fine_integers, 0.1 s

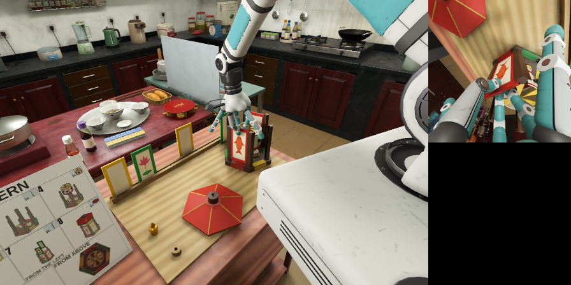R 614 5 187, -15 -11 -98, 58 -82 0, 4, tips 0 -9 147, 106 -34 135, 6 7 149, -7 8 147, -100 -32 139. Base. Camera -47 360 642, 77 -29 -56, -38 -93 -3
61447,502,18691,29279,9298,-2697,375,0,-930,14738,10605,-3412,13542,608,744,14854,-678,829,14696,-9983,-3195,13950,0,0,0

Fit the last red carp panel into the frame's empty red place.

61421,535,17797,29280,9311,-2650,0,0,-498,14517,10618,-3415,13553,137,146,14433,-323,468,14427,-10012,-3231,13917,2,0,2
